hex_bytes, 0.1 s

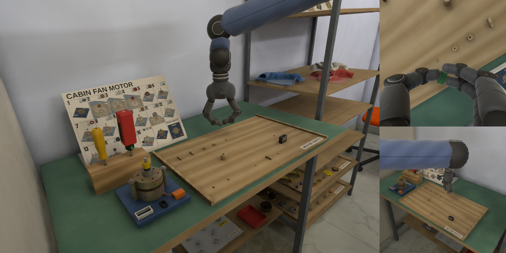R 105 363 870, 0 100 -1, -100 0 9, 5, tips 0 -16 158, 15 8 159, -15 16 160. Base. Camera 445, -3 39 92, 100 7 0

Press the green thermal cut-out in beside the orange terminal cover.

7EF7DC7EE7FE80695DFFF800800800800800800800800800800800800
